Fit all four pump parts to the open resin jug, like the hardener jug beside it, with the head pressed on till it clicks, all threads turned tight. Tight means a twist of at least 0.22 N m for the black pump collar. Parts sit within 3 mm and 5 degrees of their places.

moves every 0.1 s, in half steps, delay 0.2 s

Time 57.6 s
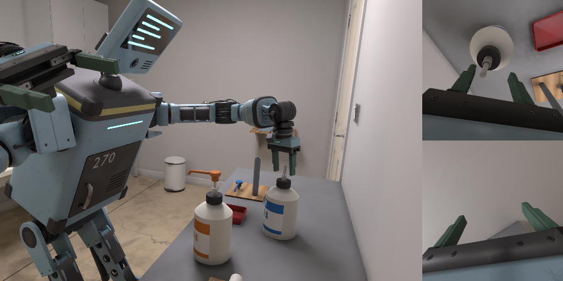C513 R457507350591512461459538417110e363562355 L569585501512599498440509579064e518541564

L493514535491444489500
L490516537491444489500
L489516540491444489500
L486516543488444489500
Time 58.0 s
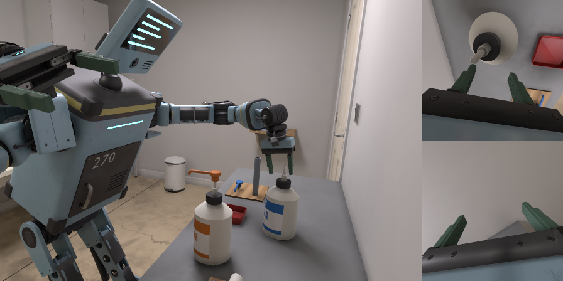C513 R457507350591512461459538417110e363562355 L568588508521598499413519546064e516543573

L486516546488444489500e480504548
L484516550488444489500
L481516552488444486500
L478518555488446486500
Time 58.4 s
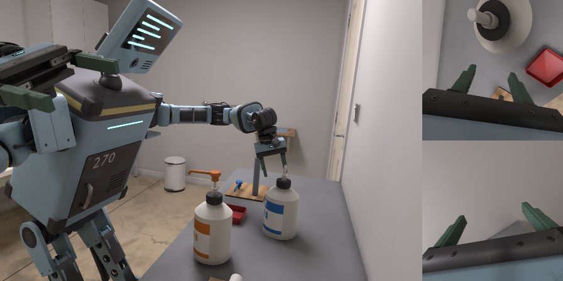C513 R457507350591512461459538417110e363562355 L565592517529596502404529504064e512545583

L478516558486446486500
L478516561484446484500
L475518563486446486490
L472520566486446486500
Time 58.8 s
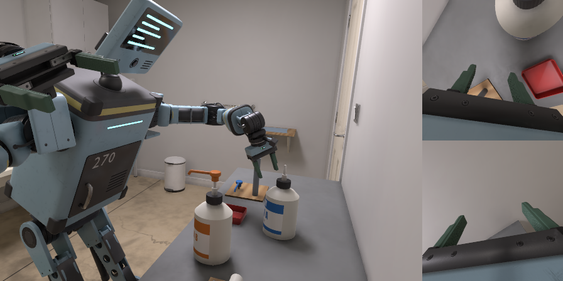C513 R457507350591512461459538417110e363562355 L560595529537593507415537462064e506548594

L470520570484446484500
L469522575485446482500
L468522580483448480500
L465522582482448481500
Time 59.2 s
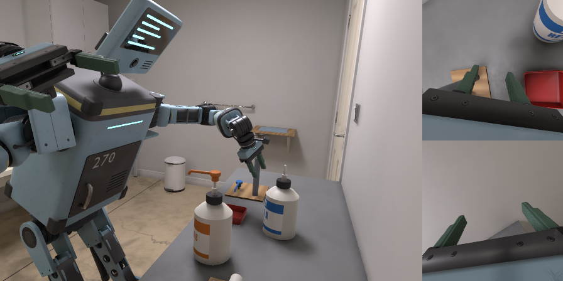C513 R457507350591512461459538417110e363562355 L554599544544589513442539428054e496549606

L464524585482448481500
L463526586483450480500
L462528589482450479500
L464530588481450477500
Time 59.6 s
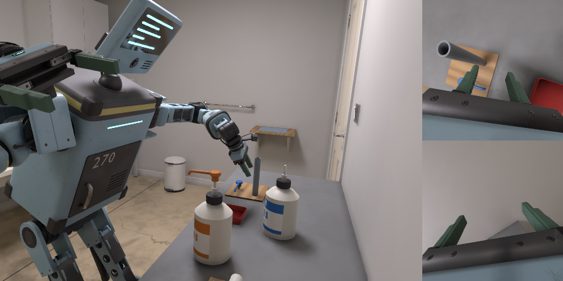C513 R457507350591512461459538417110e363562355 L547604562550584521481534408054e483548618

L468530587481450477500
L475532576482454479500
L482532559485460479500e469496516
L491526542487468482500
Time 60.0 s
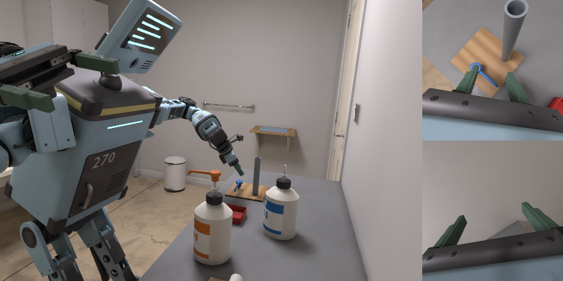C513 R457507350591512461459538417110e363562355 L540610579554579528518522404054e468543626

L501518523490476488500
L502514512495486494500
hold
hold
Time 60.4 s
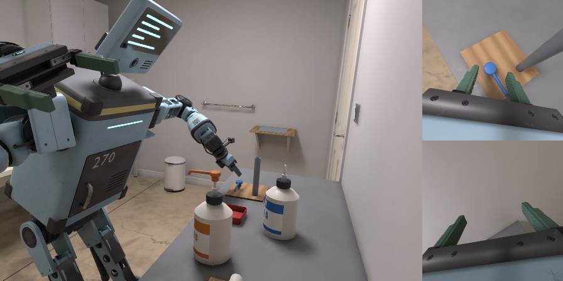C513 R457507350591512461459538417110e363562355 L537617592557574535548506412054e464543628

L500502500
L505512503
L509524508500498500500
L515536511
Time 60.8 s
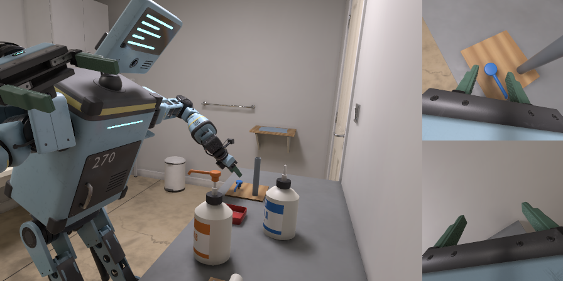C513 R457507350591512461459538417110e363562355 L537617592557574536549505413054e464543627

L517544514498498501500
L516540513
L512532508
L509522505
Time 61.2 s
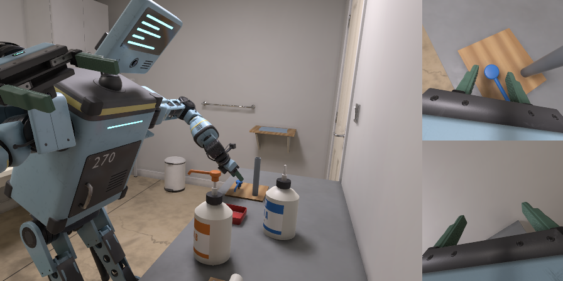C513 R457507350591512461459538417110e363562355 L540625594556574537551505414054e468545626

L505514503
hold
hold
L500500500
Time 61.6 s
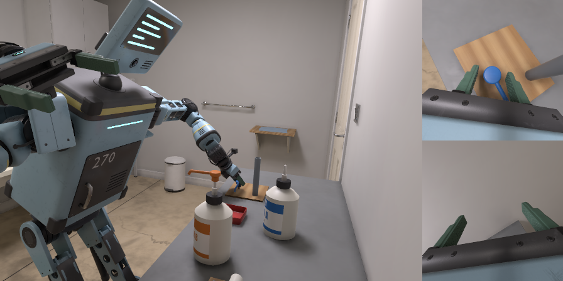C513 R457507350591512461459538417110e363562355 L542630596556574537551505414054e470546625

hold
L500500500500500500468
hold
hold
hold
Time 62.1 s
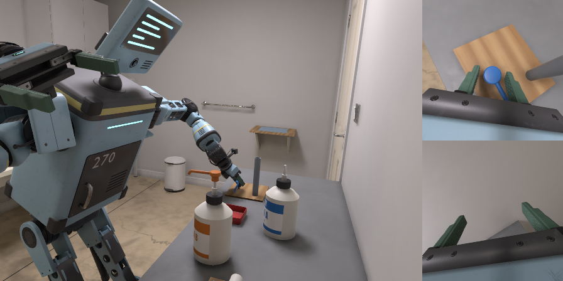C513 R457507350591512461459538417110e363562355 L542630596556574537551504414043e471546625

L500498500
L500486500
L500472500
L500466500500502500500
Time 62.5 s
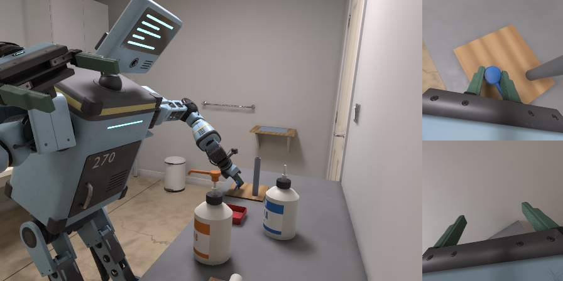C513 R457507350591512461459538417110e363562355 L542630596556575537551505414032e470546625

L500466494500506500500
L503462479500514500500
L506456461500522500500
L508454435498530501500
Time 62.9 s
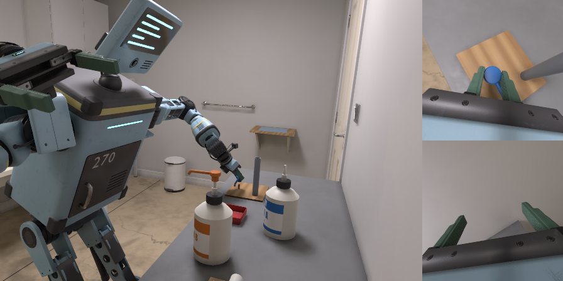C513 R457507350591512461459538417110e363562355 L542622595557575535548505412032e467544626

L509454417498536501500
L512454406498538501500
L517456405498536501500
L520456405498536501500
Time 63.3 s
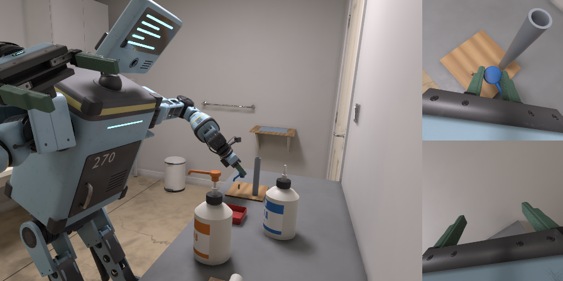C513 R457507350591512461459538417110e363562355 L543614582562575522529504404032e466543627

L521456407498538501500
L525456408498538501500
L526456410498538501500
L528454412498538501500
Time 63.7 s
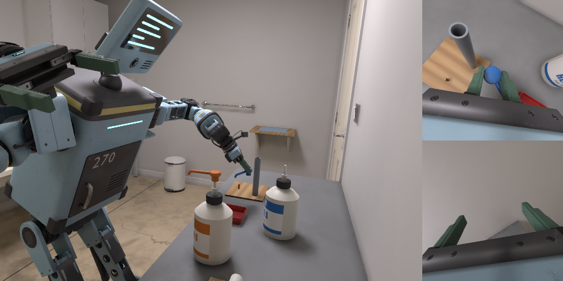C513 R457507350591512461459538417110e363562355 L548602559565576501497504400032e473545624

L529454413500536503500
L532450413500536503500e553500463
L530448412498538501500e553494458
L530444412498536501500
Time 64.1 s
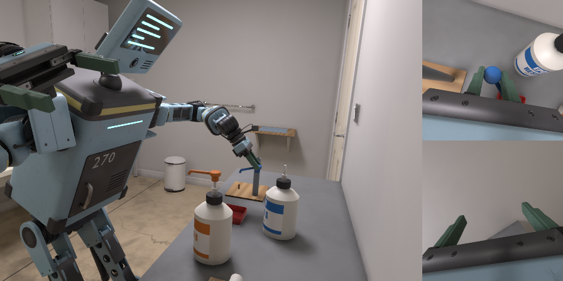C513 R457507350591512461459538417110e363562355 L554592539561577482469503405032e483547618

L530442412500536503500
L529442413500534503500
L526440413500534500500
L524442414500534500500
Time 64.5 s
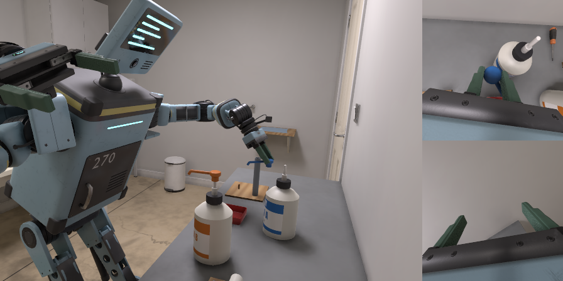C513 R457507350591512461459538417110e363562355 L560581522554578468447502415032e495546607

L524448417500532500500
L519462429501528502500
L513476444501526502500
L507494465498520501500
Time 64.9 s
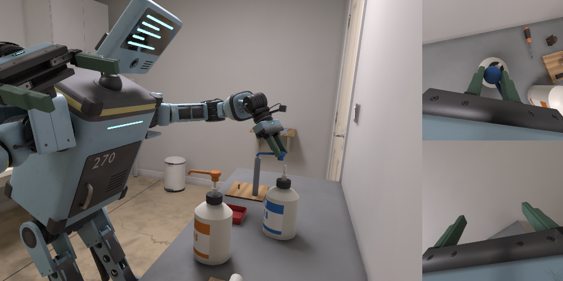C513 R457507350591512461459538417110e363562355 L566569503543578455427501432032e506543593

L504508483498514501500e504498492
L502510496500508500500
hold
L500502500
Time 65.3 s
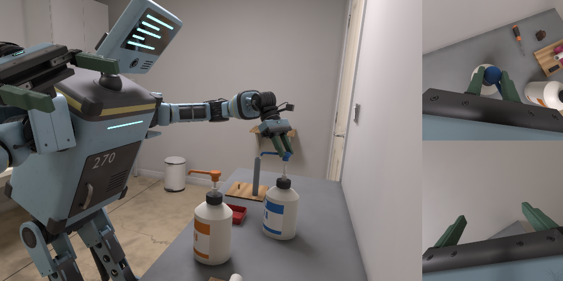C513 R457507350591512461459538417110e363562355 L568567494534579449417500445032e510542586

hold
hold
L500508500
L500516500497502500500
L500518500
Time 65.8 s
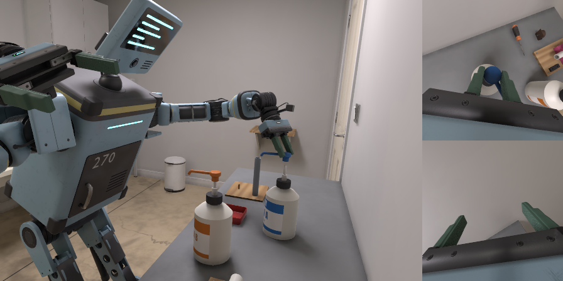C513 R457507350591512461459538417110e363562355 L568567494534579449416500445032e510542586

L500516500
L500514500
L500514500
L500512500
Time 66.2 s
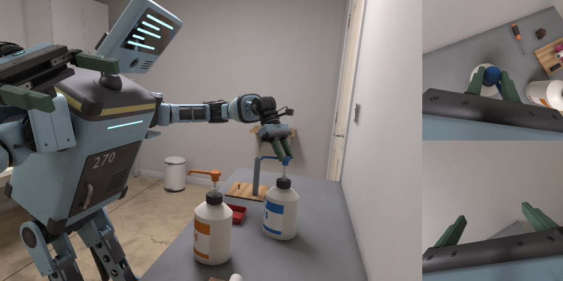C513 R457507350591512461459538417110e363562355 L568571494533578448416500446032e510544587

L500516503
hold
hold
L498522501
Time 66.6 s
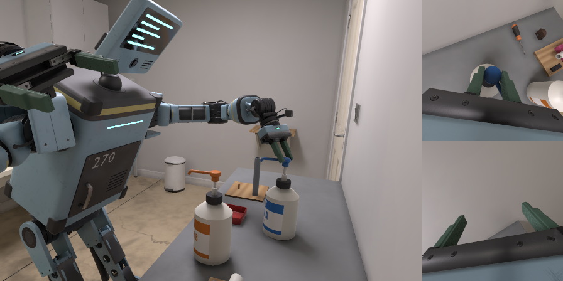C513 R457507350591512461459538417110e363562355 L568572494534577447416500446032e510545587

L498528501
L498532501
L498536501
L498536501
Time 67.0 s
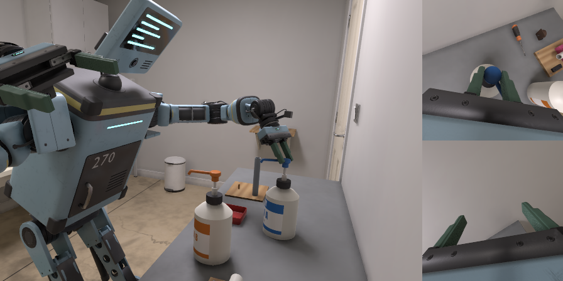C513 R457507350591512461459538417110e363562355 L568573494535577446416500446032e509545588

hold
hold
L498540501
L498544501
hold
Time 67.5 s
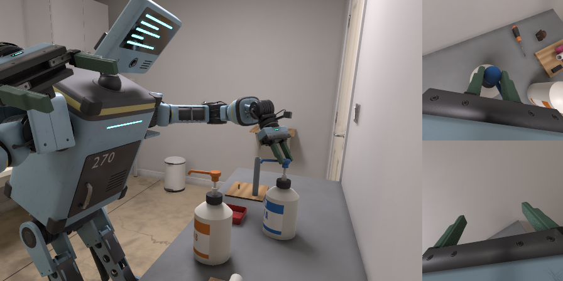C513 R457507350591512461459539417110e363562355 L568573494536576446416501446032e509546588

hold
hold
hold
L498524501
L498512501
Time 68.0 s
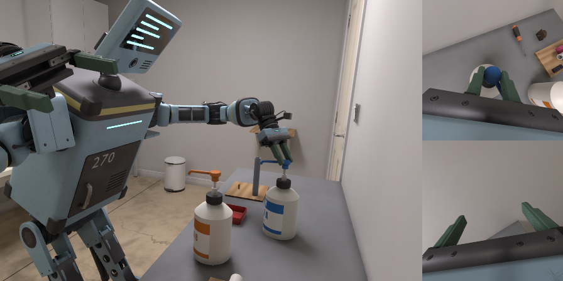C513 R457507350591512461459539417110e363562355 L568574494536576446416501446032e509546588

L498504501
L498498501
hold
L498496501
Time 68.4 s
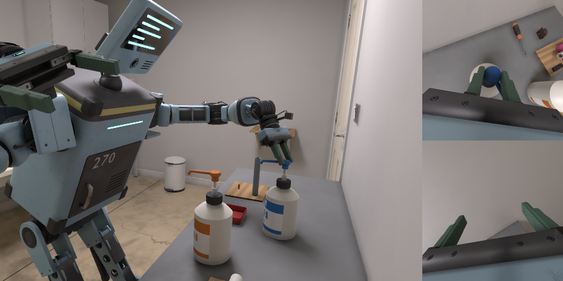C513 R457507350591512461459538417110e363562355 L568574494534578447416500446032e510546587

hold
hold
L500500500500500500500
hold
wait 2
